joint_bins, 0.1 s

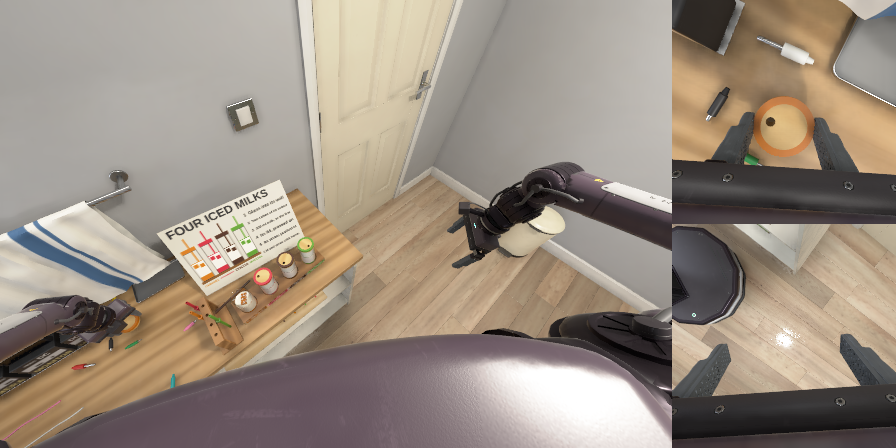R joints 42 90 -62 103 -62 8 33, 387 -418 250, 9 25 -97, 94 -34 0, 110. L joints 50 63 -105 50 -27 4 138, 405 634 43, 17 20 -97, 76 -65 0, 57. Torso joints 891. Base. Camera 127 -12 832, 57 -10 -82, -18 -98 0

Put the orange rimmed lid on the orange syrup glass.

128 128 128 128 128 128 128 255 138 137 129 147 119 118 125 110 128 128 128 128
